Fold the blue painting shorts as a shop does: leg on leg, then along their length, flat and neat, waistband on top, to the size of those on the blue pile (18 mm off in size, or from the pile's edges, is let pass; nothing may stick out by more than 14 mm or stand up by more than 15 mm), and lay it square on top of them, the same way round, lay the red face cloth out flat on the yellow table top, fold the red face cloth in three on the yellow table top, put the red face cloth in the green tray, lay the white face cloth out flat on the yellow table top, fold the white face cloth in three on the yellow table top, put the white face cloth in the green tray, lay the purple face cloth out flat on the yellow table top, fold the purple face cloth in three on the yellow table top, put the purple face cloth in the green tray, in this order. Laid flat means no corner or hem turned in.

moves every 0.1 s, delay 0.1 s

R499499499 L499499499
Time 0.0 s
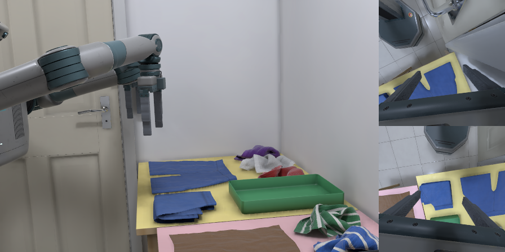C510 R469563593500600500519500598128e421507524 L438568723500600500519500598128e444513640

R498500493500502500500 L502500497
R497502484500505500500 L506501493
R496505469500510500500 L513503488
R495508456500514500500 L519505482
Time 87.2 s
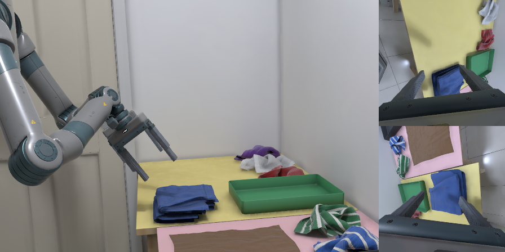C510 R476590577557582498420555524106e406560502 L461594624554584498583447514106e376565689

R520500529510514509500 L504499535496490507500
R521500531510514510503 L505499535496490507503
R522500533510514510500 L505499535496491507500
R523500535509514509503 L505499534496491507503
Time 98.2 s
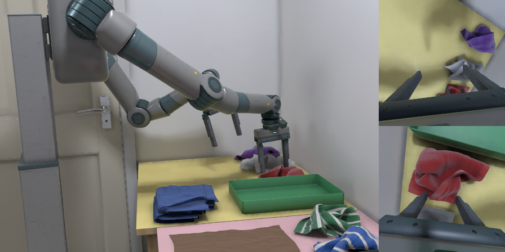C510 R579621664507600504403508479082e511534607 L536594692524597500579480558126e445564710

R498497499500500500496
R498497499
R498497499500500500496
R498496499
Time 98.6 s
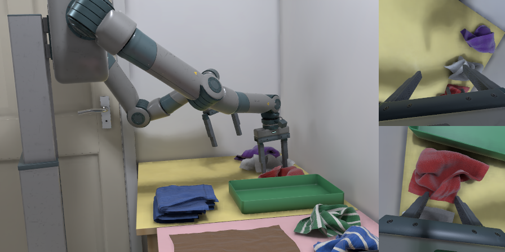C510 R579621664507600504403508478074e511534606 L536594692524597500579480558126e445564710

R498496499500500500496
R498495499
R497494499500500500496
hold
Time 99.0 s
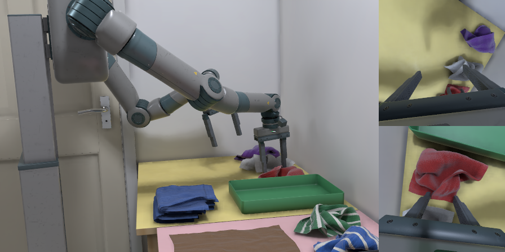C510 R579620664507600504403508478066e511534606 L536594692524597500579480558126e445564710

R497496499500500500496
R498496499
R498497499500500500496
hold
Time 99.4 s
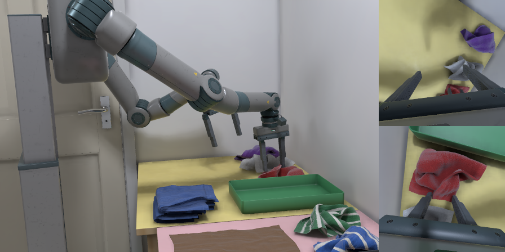C510 R578619663507600504403508478058e511535605 L536594692524597500579480558126e445564710

R498498499500500499496
hold
R499498499500500500496
hold
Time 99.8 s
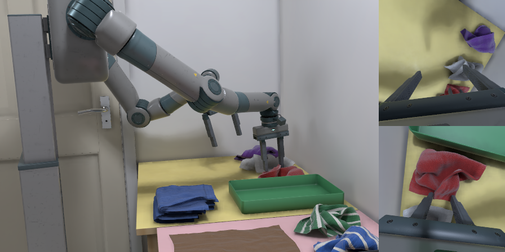C510 R578619663508600504403508478050e510536604 L536594692524597500579480558126e445564710

R499498500501500500496
hold
R498499499500500500496
hold
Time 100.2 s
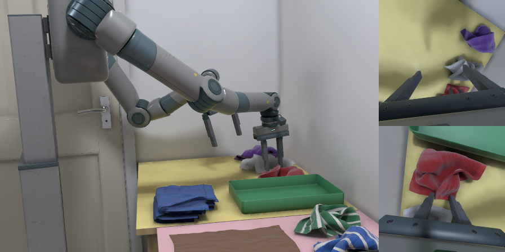C510 R578619664507600505403508479042e511536604 L536594692524597500579480558126e445564710

R499498499500500500496
hold
R499499499500500500496
hold
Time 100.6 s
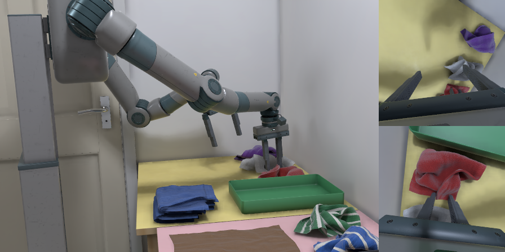C510 R578619663507600504403508479034e511535604 L536594692524597500579480558126e445564710

R499499500500500500496
hold
R498498499500500500496
R498498499
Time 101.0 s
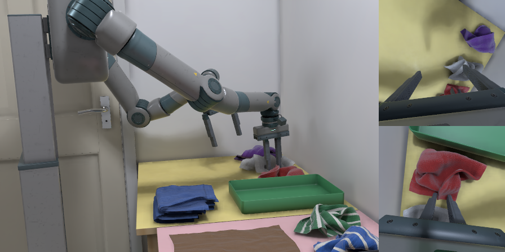C510 R578619664507600504403508479026e511535605 L536594692524597500579480558126e445564710

R498499499500500500496
R499499499
R499499499500500499496
R499498499
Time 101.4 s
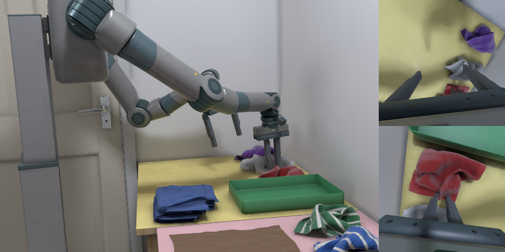C510 R578619664507600504403508478018e511535605 L536594692524597500579480558126e445564710

R498499499500500500496
hold
R499498499500500500496
hold
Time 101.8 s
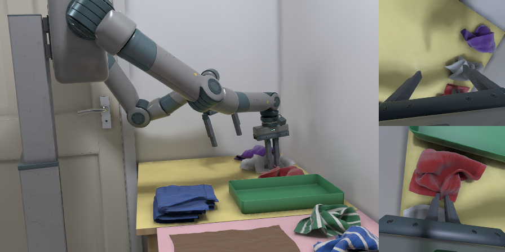C510 R578619663507600504403508479010e511535605 L536594692524597500579480558126e445564710

R499498499500500500497
hold
R499499499501500500497
hold
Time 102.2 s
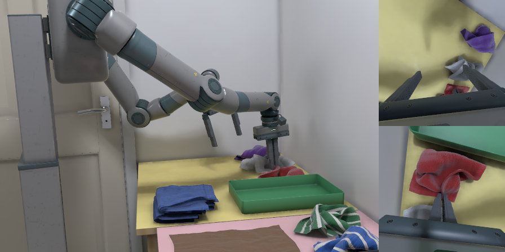C510 R578619663507600504403508478003e511535605 L536594692524597500579480558126e445564710

R498499499
hold
hold
R499498499500500500505
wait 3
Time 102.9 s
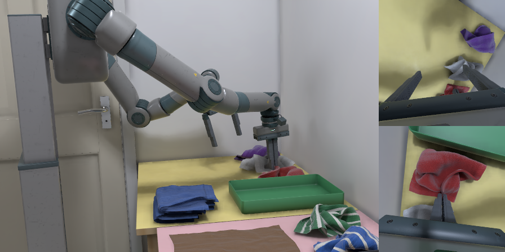C510 R578619663507600505403508479003e511536604 L536594692524597500579480558126e445564710

R493494498500500499500
R487489496501500498500
R479482493503500498500
R472478490504501497500
R468478489504501497500
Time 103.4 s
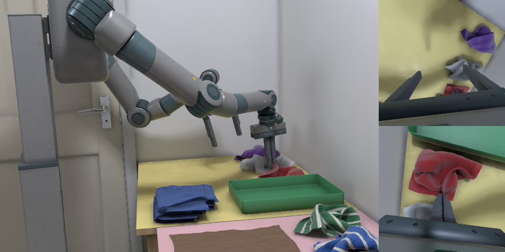C510 R575616663509599506403510479003e509540599 L536594692524597500579480558126e445564710

R465482488504501497500
R463488489504501498500
R462494488503501498500
R461498488503501499500
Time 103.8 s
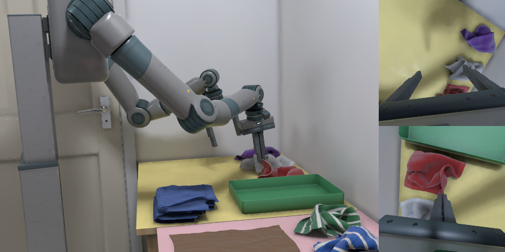C510 R564610659513599510403515480003e502550586 L536594692524597500579480558126e445564710

R460499488502500499500
R460499487502500499500
R459499488502500499500
R459500488503501499500
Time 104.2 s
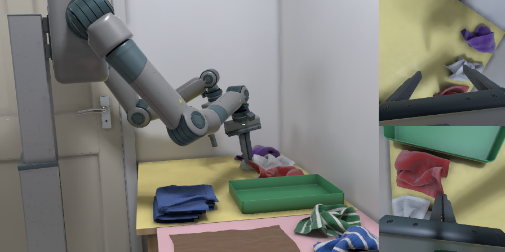C510 R551609656515598513403518481003e495558577 L536594692524597500579480558126e445564710

R459500488
R460500488502501499500
R460499489502501499500
R460500489501501499500
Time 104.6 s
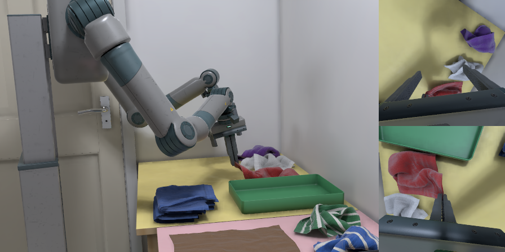C510 R538609652517597516403520483003e486564569 L536594692524597500579480558126e445564710

R460502489500501499500
R460504489500501499500
R460505490500502499500
R460505490500502499500
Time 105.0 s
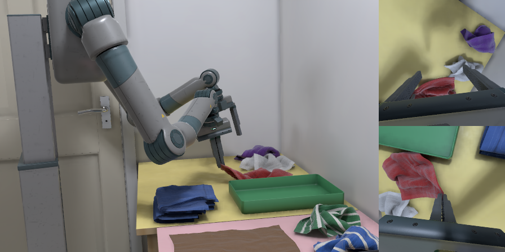C510 R524610649519597517404521484003e478568563 L536594692524597500579480558126e445564710

R460506490500502499500
R460508490500502499500
R460509490
R460510490500501498500
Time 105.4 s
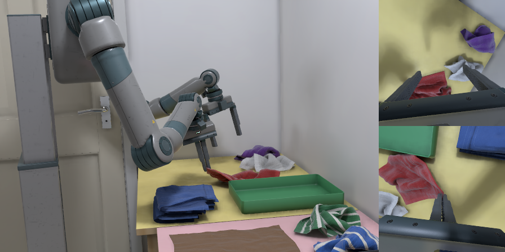C510 R511612646520597517403523487003e469571558 L536594692524597500579480558126e445564710

R461509491500501498500
R466508492
R473507494500501499500
R484504496500501500500
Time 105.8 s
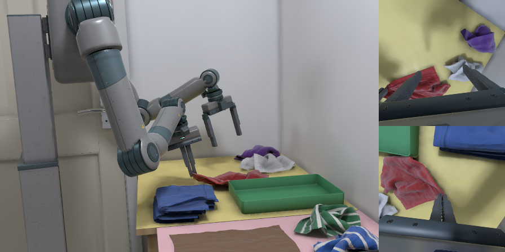C510 R498616643522596516404524488003e459574554 L536594692524597500579480558126e445564710

R492502498
hold
hold
hold
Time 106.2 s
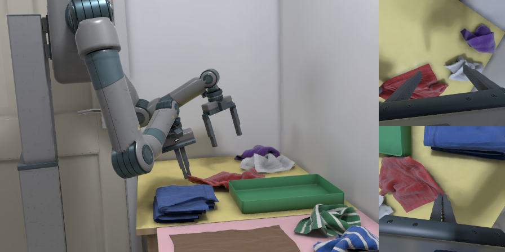C510 R494617642522596516404524489003e456574553 L537594692524597500579480558126e445564710

hold
hold
R499500500
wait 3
L498499499501503500497
L497499498501507501489
L496500496502512502500
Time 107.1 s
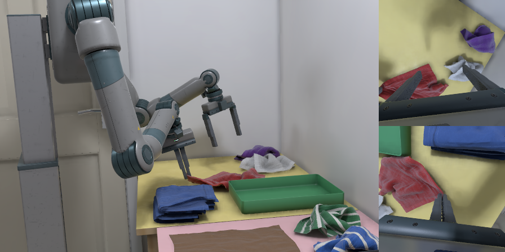C510 R494617642522596516404524489003e456574553 L536594692524597500579480557123e445564710

L496501494502515503492
L495503493503518503500
L495503493503519503492
L495504494503519503500
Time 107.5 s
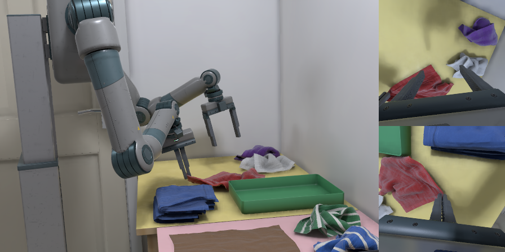C510 R494617642522596516404524489003e456574553 L535595690521598499588481544107e446562712

L495505494502519503492
L495507494502519503500
L496508494502519503492
L496509494503519502500
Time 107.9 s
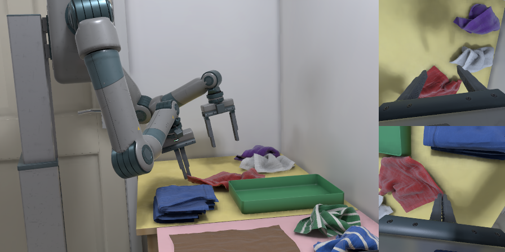C510 R494617642522596516404524489003e456574553 L534597688518598498596483522091e447560716

L496509494503519502492
L496510493503519503500
L496511493503519503492
L496512494502519503500
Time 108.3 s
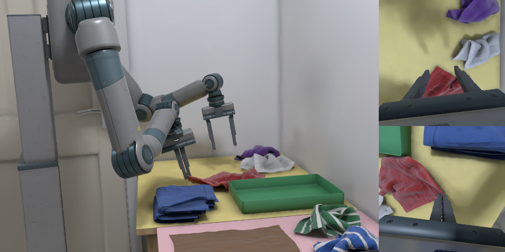C510 R494617642522596516404524489003e456574553 L533600686514599499599486499075e448559718

L496513494502519503492
L496513495503519503500
L496513494503519503492
L497514494503519503500
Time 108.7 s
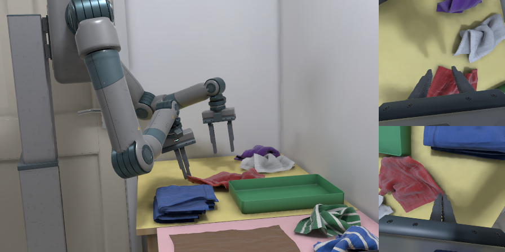C510 R494617642522596516404524489003e456574553 L532605684510599499597490477059e450557720

L497515494502519502495
L497518493502519503500
L497521493501519504496e505499496
L497527493500518504500e506499493
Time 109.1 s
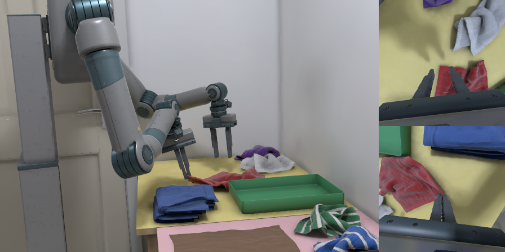C510 R494617642522596516404524489003e456574553 L531610682507600500589494455046e451556721

L497531493500518505500
L497529494500515504500
L497523496500512503500
L498513498500507501500
